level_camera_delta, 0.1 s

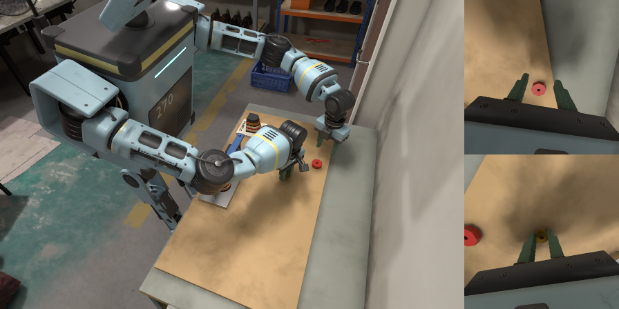R 166 810 643, 0 100 0, -79 1 -61, 24. L 325 763 732, 0 100 0, 67 0 -74, 51. Base. Camera 840, -3 73 68, 100 4 0

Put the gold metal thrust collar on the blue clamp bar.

R491471501500497500492 L500500500 B500500500
